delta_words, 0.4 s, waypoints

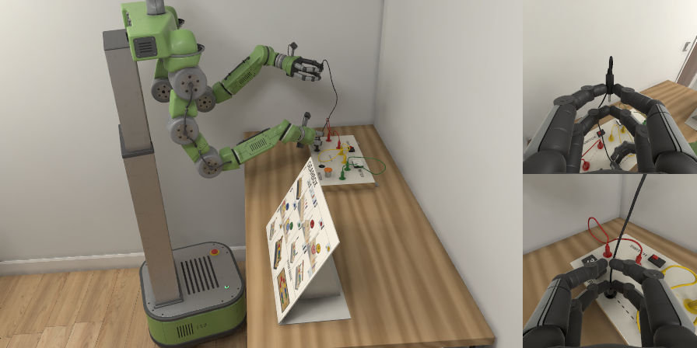R 190 888 1759, 55 46 69, 79 -2 -61, 1, tips 18 -10 144, 18 7 144, -18 9 144, -18 -7 144. L 194 623 1789, 85 17 -50, -51 0 -86, 6, tips 19 10 147, 18 -12 146, -18 -6 146, -18 5 146. Base. Camera 980, -2 51 86, 100 5 0

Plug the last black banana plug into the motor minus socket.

R left 41 up 113 near 82 tipnear 1 ccw 14 tipleft 7 open 29t500488502i500516502m500515502r500484502 L left 1 down 6 near 5 ccw 1 close 6t500488495i499515494m500515492r500484492 B500500500
